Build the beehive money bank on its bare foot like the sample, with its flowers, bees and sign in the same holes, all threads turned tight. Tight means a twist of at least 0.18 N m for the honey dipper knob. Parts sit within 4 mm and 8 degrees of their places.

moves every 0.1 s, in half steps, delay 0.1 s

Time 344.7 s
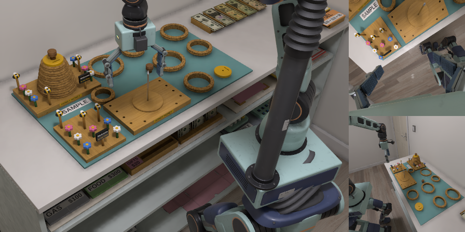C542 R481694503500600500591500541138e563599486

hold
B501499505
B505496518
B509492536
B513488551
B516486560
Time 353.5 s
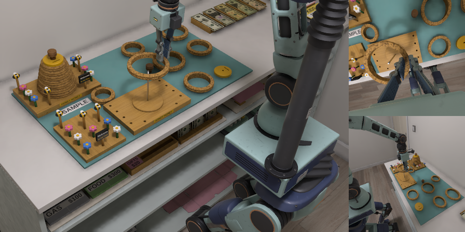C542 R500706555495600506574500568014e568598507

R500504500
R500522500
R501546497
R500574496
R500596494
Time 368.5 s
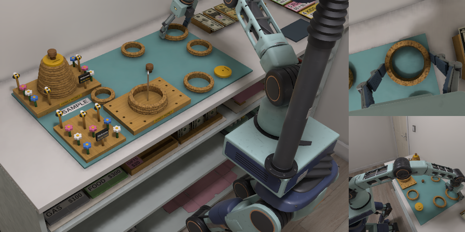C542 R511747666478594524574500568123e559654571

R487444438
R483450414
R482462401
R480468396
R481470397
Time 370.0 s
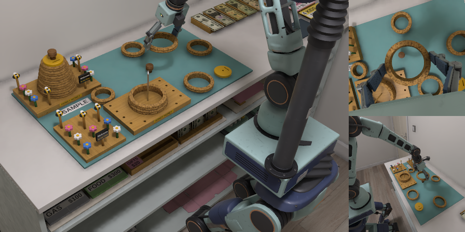C542 R497717590478594525574500568123e563602517

R480468400
R479470398
R479470398
R478470396
R480472396
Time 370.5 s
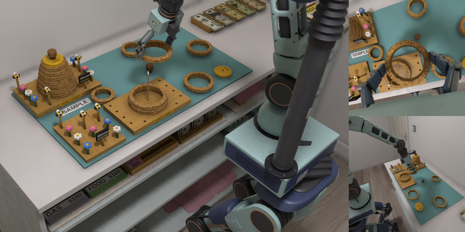C542 R491709562478594525574500568123e571597502

R480480402
R487506438
R493528473
R497526493
hold
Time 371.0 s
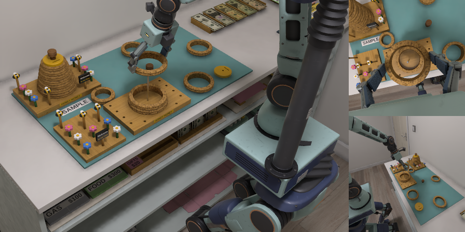C542 R488709544478595524574499568123e572597499

hold
hold
R501518502
R500538500
R498564501
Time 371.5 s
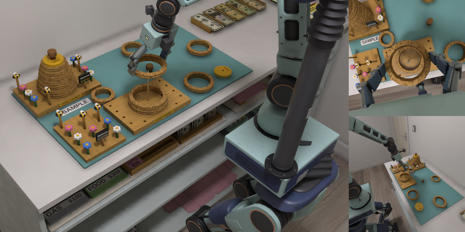C542 R488712544478595524574500568123e570597500

R501580502
R500584500
R502576499
R500560500
R500544500
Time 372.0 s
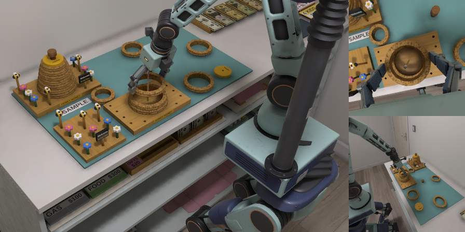C542 R488733544478595524574500568123e556602505

R500528500
R500518500
R502510499
hold
hold
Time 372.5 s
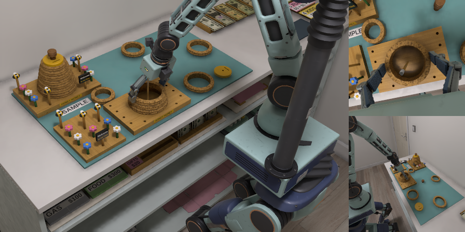C542 R488738544478595524574500568123e553603505

hold
R500500500500500500511
hold
hold
hold
R500488500
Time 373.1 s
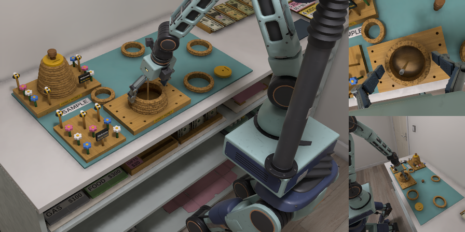C542 R488738544478595524573500568134e553603505

R500470500
R500444500
R500416500
R504402505
R511398511
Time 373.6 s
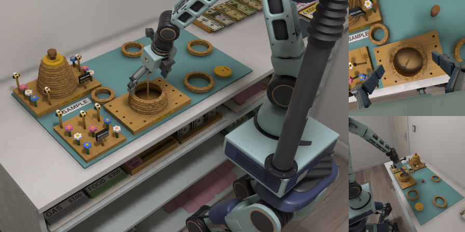C542 R488724544478594524573500568134e566598502

R532422524497496497504
R559458542490490491500
R573496556486488488500
R578522561487488486500
R581534559489486485500
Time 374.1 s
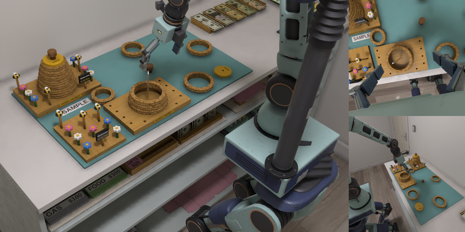C542 R501711555482597516569501573138e574597502

R582534561490486487500
R584534560490488487500
R582534561490488487500
R579540558491486484500
R571550550491486484500
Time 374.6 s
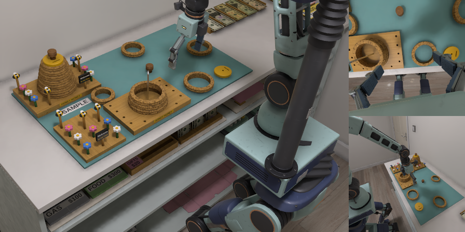C542 R524721571493600504559501581138e571599514

R556566541493490488500
R540582529
R522580517
R509562505
R500536500
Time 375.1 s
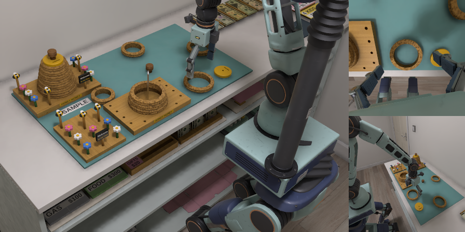C542 R535740580500600499554501584138e564606528

R500516500
R500504500
hold
hold
R498512494
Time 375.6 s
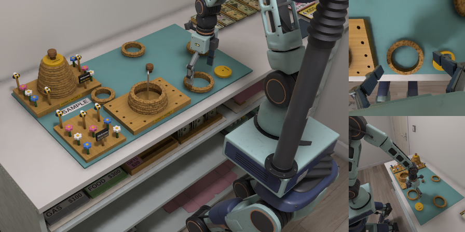C542 R535743580500600500554500584138e563607529

R495526489
R497536493
R498534496
R500520500
hold
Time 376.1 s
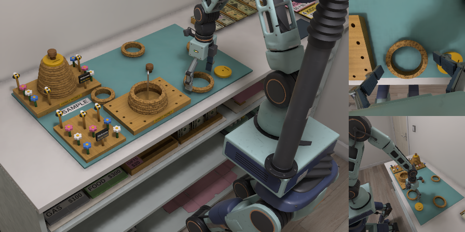C542 R535750578500600499554500584138e560610533

hold
R500500500500498500466
hold
hold
hold
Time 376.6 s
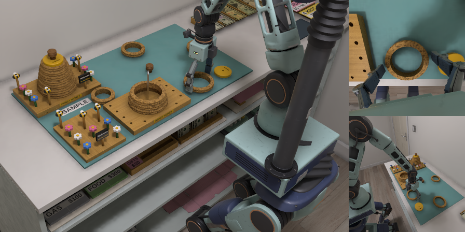C542 R535751578500600500553500585119e560610533

hold
hold
hold
hold
R500480500
R500456500502502499500
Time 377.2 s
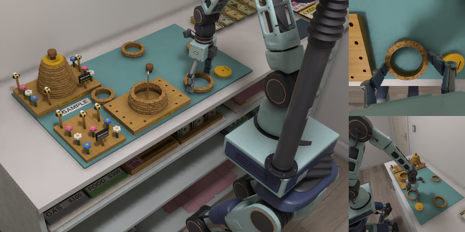C542 R535750578500600499553501585114e561609532

R499428498
R493410494500500500500
R478410483
R457418470
R439434458
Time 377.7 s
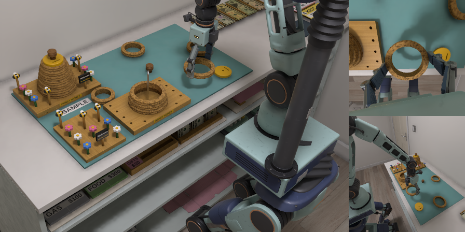C542 R531729576500600501554500584114e568601518

R429448450
R423454446
R422454444
R425456445
R425456445
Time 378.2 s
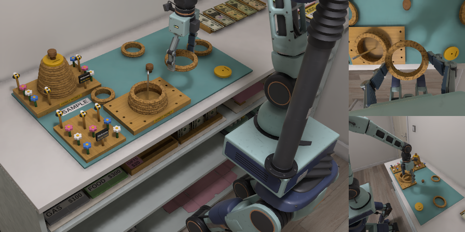C542 R512715561500600501554499584114e567599510

R425454445
R426458447
R426472447
R432490451
R460516471
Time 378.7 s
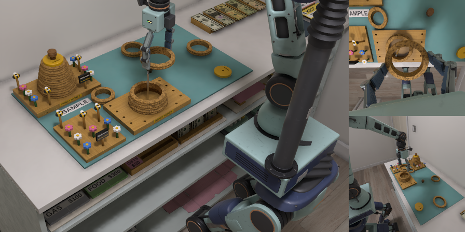C542 R492705546500600501554499584114e561600508

R487532490
R499526498
hold
hold
hold
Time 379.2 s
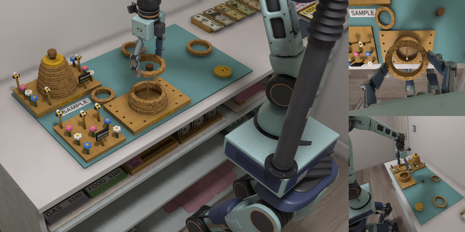C542 R488709544500600500554500584114e559601508

R500516500
R500534500
R500556500
R500570500
R500572500
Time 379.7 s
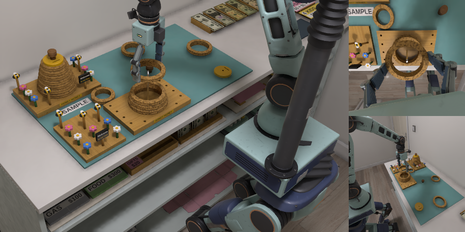C542 R488718544500600500554500584114e555604511

R500568500
R500552500
R500536500
R502524499
R502516499
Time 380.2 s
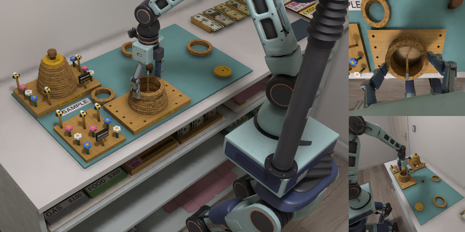C542 R488733544500600500554500584114e549607515

R500508500
hold
hold
R500500500500500500512
hold
